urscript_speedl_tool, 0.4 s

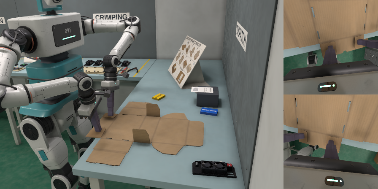R -222 540 935, 7 96 26, -24 27 -93, 0. L -183 540 1081, -7 96 -26, -24 -27 -93, 0. Base. Camera 564, -2 38 92, 100 5 0

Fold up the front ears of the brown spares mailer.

speedl(in_tool([-0.001, 0.041, -0.098, -0.10, -0.01, 0.00]), a=5) # right
rq_move(254) # right
speedl(in_tool([0.002, -0.041, -0.098, 0.08, 0.00, 0.00]), a=5) # left
rq_move(254) # left
set_base([0.000, 0.000, 0.000])
